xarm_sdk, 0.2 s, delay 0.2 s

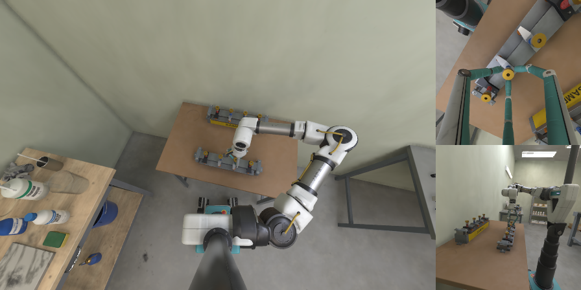R 379 -108 106, 0 0 -100, 100 -4 0, 33, tips 0 -22 199, 20 11 200, -20 11 199. Base. Camera 57 -6 1031, 41 1 -91, 2 -100 0
arm.set_servo_cartesian([378.6, -107.8, 106.1, -179.9, -0.2, 87.8])
arm.set_gripper_position(158)
arm.move_thumb(0.0, -22.3, 199.2)
arm.move_index(20.1, 11.0, 199.7)
arm.move_middle(-19.6, 11.4, 199.5)
base.move(0.0, 0.0, 0.0)

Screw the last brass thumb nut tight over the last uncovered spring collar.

arm.set_servo_cartesian([379.1, -107.6, 106.2, -180.0, -0.3, 147.7])
arm.set_gripper_position(156)
arm.move_thumb(0.0, -22.0, 199.1)
arm.move_index(19.6, 10.7, 199.7)
arm.move_middle(-19.7, 11.5, 199.4)
